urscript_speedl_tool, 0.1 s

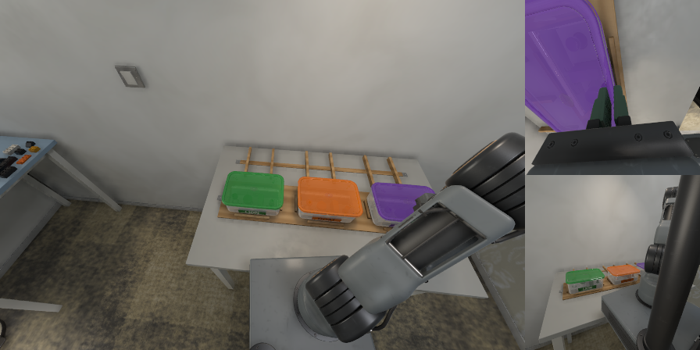R 537 626 293, 1 100 7, -10 7 -99, 9. Base. Head -2 52. Camera 724, 0 79 61, 100 0 0

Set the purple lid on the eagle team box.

speedl(in_tool([0.000, 0.000, -0.004, 0.00, -0.05, -0.04]), a=5)
rq_move(205)
set_base([0.000, 0.000, 0.00])
set_head([0.00, 0.00])
